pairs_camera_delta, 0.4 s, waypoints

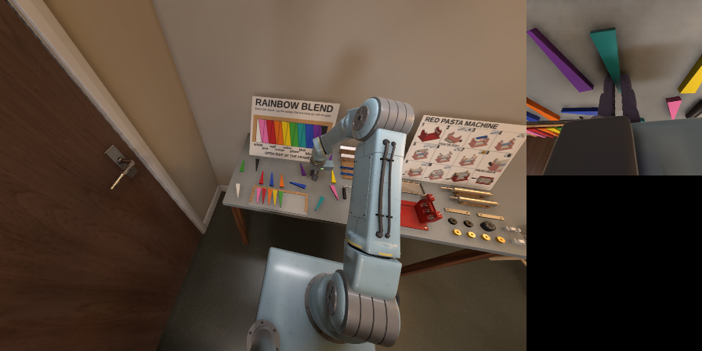R 252 -9 891, 0 60 80, 100 5 -4, 9. Camera 724, 0 -60 -80

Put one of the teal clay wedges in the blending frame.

position x=-4 y=-8 z=-18 grip=-9
